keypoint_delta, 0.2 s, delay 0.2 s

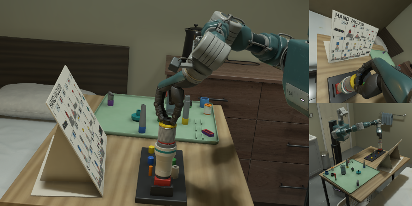R 64 380 1068, 0 100 0, -69 0 72, 19, tips 15 29 124, 24 62 125, 5 64 126, -10 43 56, -22 42 51. Base. Camera 615, 2 31 95, 100 -7 0

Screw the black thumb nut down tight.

R500499499513500514486500489t500497500i500503500m500502500r500499500l501500501 B500500500
